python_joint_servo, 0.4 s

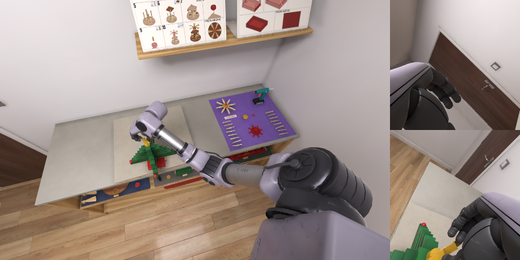R joints 27 5 89 21 -83 -26, 604 -259 320, 0 -2 -100, 88 48 -1, 25, tips 15 27 124, 22 67 125, 5 67 125, -11 40 66, -27 38 59. L joints -14 9 135 0 -40 0, 478 295 445, 69 8 -72, -73 12 -67, 42, tips 15 -18 124, 23 -76 125, 5 -75 125, -13 -76 122, -34 -76 109. Torso joints 745. Base. Head -60 58. Camera 194 -60 994, 27 -46 -84, -87 -50 0
right.servo_j([0.465, 0.094, 1.555, 0.372, -1.442, -0.457])
right.gripper.move(0.025)
right.move_thumb(0.015, 0.027, 0.124)
right.move_index(0.022, 0.067, 0.125)
right.move_middle(0.005, 0.067, 0.125)
right.move_ring(-0.011, 0.040, 0.066)
right.move_little(-0.027, 0.038, 0.059)
left.servo_j([-0.248, 0.152, 2.351, -0.001, -0.704, 0.004])
left.gripper.move(0.042)
left.move_thumb(0.015, -0.018, 0.124)
left.move_index(0.023, -0.076, 0.125)
left.move_middle(0.005, -0.075, 0.125)
left.move_ring(-0.013, -0.076, 0.122)
left.move_little(-0.034, -0.076, 0.109)
torso.move(0.745)
base.move(0.000, 0.000, 0.000)
head.move(-1.051, 1.006)

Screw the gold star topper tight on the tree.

right.servo_j([0.709, 0.186, 1.181, 0.790, -1.724, -1.231])
right.move_index(0.023, 0.067, 0.125)
right.move_ring(-0.012, 0.040, 0.066)
left.servo_j([-0.249, 0.152, 2.352, -0.003, -0.704, 0.004])
left.move_index(0.023, -0.075, 0.125)
left.move_ring(-0.014, -0.076, 0.122)
